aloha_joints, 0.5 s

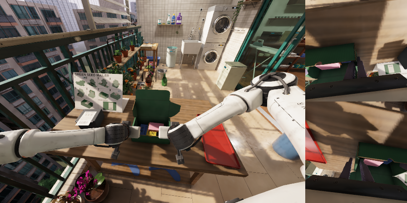R joints 92 43 -119 133 -144 89 -57, 446 -226 891, 59 -25 -77, 39 92 0, 30. L joints 83 17 -107 102 -143 60 -98, 534 -32 870, 59 -25 -77, 39 92 0, 9. Torso joints 380. Base. Head -18 38. Camera 151 -26 1362, 75 -24 -62, -31 -95 0
[1.450, 0.304, -1.876, 1.780, -2.492, 1.054, -1.710, 0.07, 1.612, 0.747, -2.084, 2.318, -2.507, 1.555, -0.998, 0.23, 0.380, 0.000, 0.000, 0.000, -0.314, 0.665]

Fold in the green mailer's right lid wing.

[1.428, 0.296, -1.888, 1.759, -2.516, 1.041, -1.700, 0.00, 1.854, 1.039, -1.932, 2.120, -1.900, 1.382, -1.627, 0.00, 0.379, 0.000, 0.000, 0.000, -0.312, 0.664]
